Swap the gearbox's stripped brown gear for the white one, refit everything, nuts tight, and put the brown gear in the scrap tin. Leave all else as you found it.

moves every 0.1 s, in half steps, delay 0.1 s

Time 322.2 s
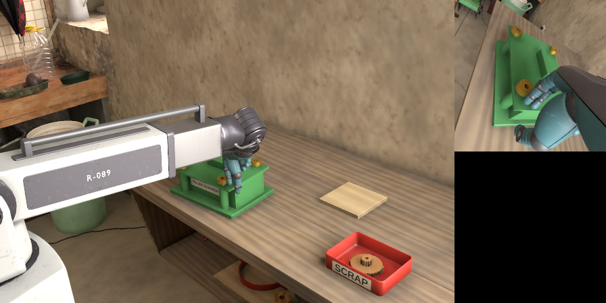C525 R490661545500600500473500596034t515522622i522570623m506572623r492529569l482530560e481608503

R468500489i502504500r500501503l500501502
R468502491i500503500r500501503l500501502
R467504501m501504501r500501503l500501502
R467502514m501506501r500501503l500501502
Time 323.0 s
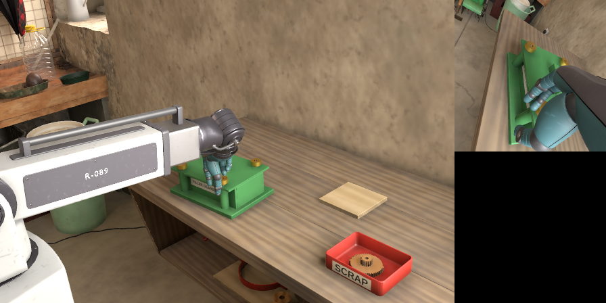C525 R478661544500600500472500596034t515522622i524573623m507569622r492532577l482532569e471608503

R527502520
R534500513m499501500
R533500510m499496500
R533500507m499495500
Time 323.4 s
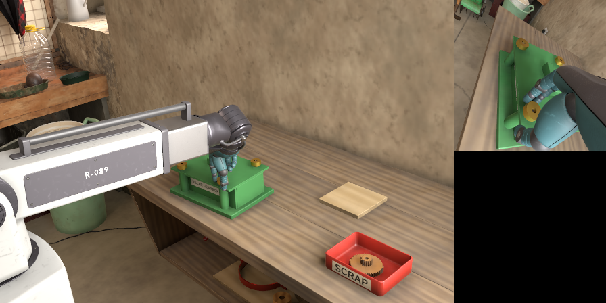C525 R481661550500600500472500596039t515522622i524573623m507579623r492532578l482532570e476608508

R534500500m500495499
R531500492i499495499
R522502480i499493499
R513500469i499492499
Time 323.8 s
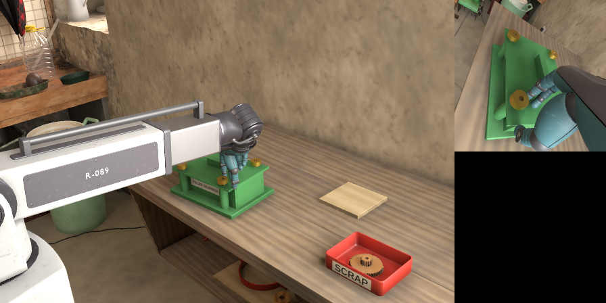C525 R489661551500600500472500596039t515522622i524578623m506574623r492532578l482532570e482608509

R498500465i499491499
R485500469i500491499
R472500477
R469500484i502500500
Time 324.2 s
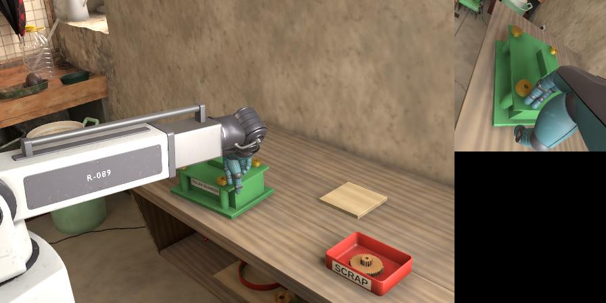C525 R490661545500600500473500596035t515522622i522570622m506573623r492532578l482532570e482608503

R469500487i501503501
R469502490i501504501
R467502501i500504501
R467502514m501505502
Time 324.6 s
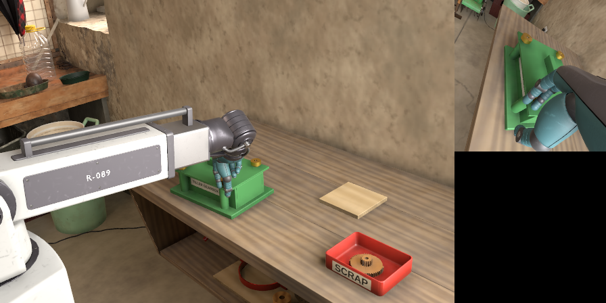C525 R483661541500600500473500596033t515522622i524571623m506569622r492532578l482532570e475608500

R474502528m501507502
R486502538m501509503
R505502538m500510503
R517500533m500509502
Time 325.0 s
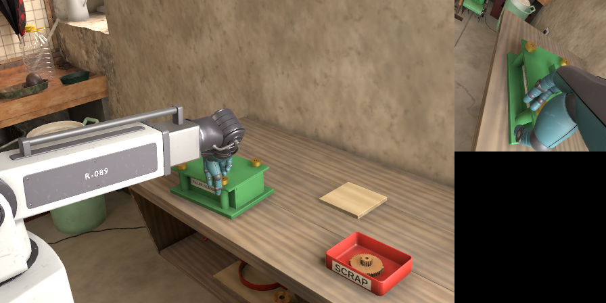C525 R478661545500600500472500596035t515522622i524573623m507570622r492532578l482532570e471608503

R525500529
R526500528m499500500
R516500519m499496499
R505500507m499495499
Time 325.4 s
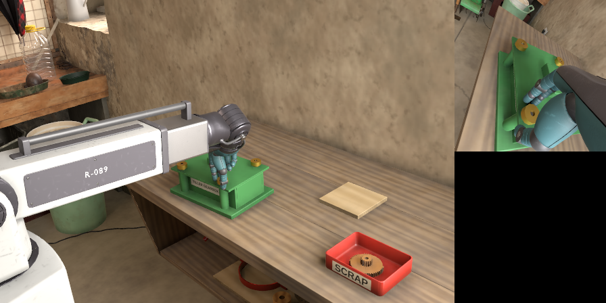C525 R482661552500600500472500596039t515522622i524573623m507578624r492532578l482532570e475608510

Rm500496499
hold
hold
hold
R518502494
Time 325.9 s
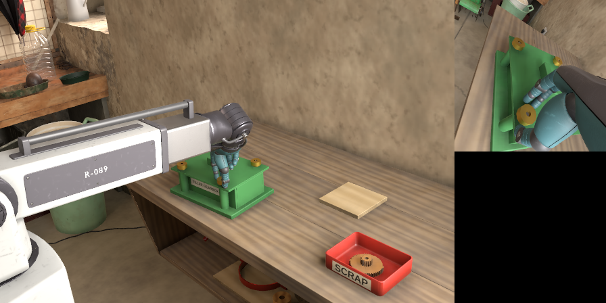C525 R482661553500600500472500596037t515522622i524573623m506574623r492532578l482532570e476608510

R535502490
R536500488
R532500487
R524500478i499495500
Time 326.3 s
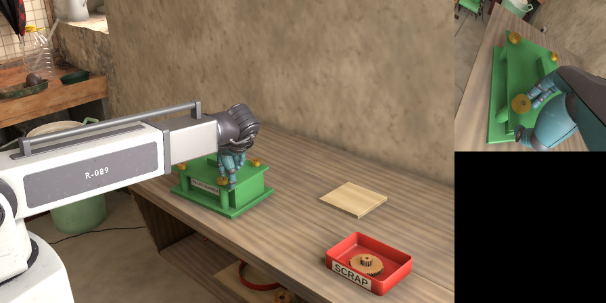C525 R487661551500600500472500596039t515522622i524577623m506574623r492532578l482532570e480608509

R515500470i499493499
R499500467i500491499
R485500469i500490499
R472500474
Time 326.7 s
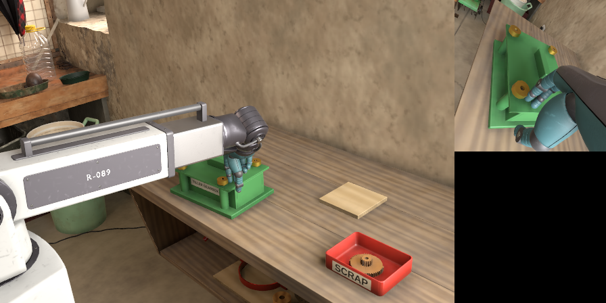C525 R491661546500600500473500596038t515522622i522575623m506574623r492532578l482532570e483608505

R467500483i502499500
R469500487i501502500
R469500490i501504501
R467502501
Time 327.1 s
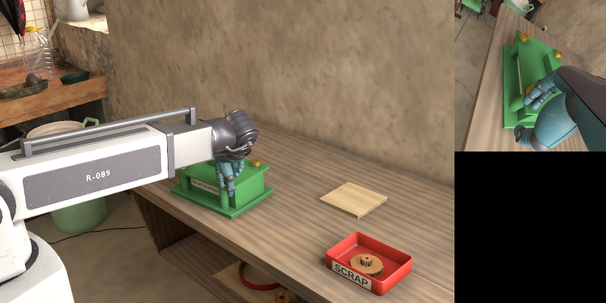C525 R485661541500600500473500596033t515522622i524569622m506570622r492532578l482532570e477608500

R469502515m501504501
R475502529i500501500m501506501
R486502538m501508502
R503502537m500510502
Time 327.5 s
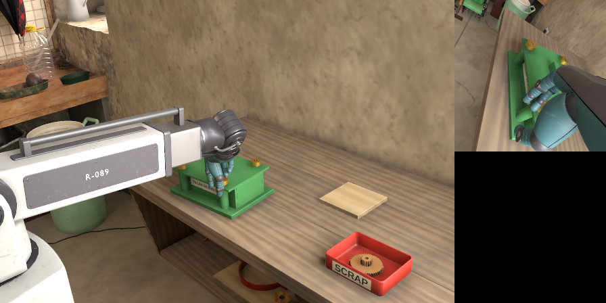C525 R478661543500600500472500596033t515522622i524573623m507567621r492532578l482532570e471608502

R517500533m500509502
R527500530m499506501
R528502529500492500500
R516502519500454500500m499497500
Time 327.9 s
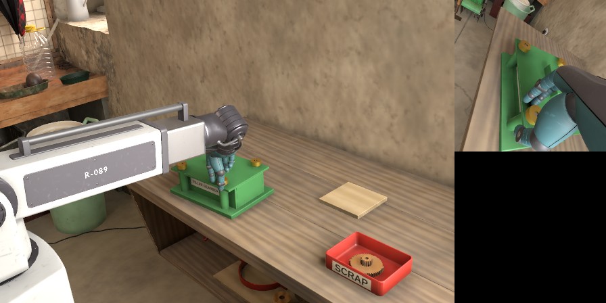C525 R480661550500600500472500596038t515522622i524573623m507577624r492532578l482532570e474608508

R505500507500414500500m500495499
R504500501500396500500
R503500500500392500500
R502500501499390502500
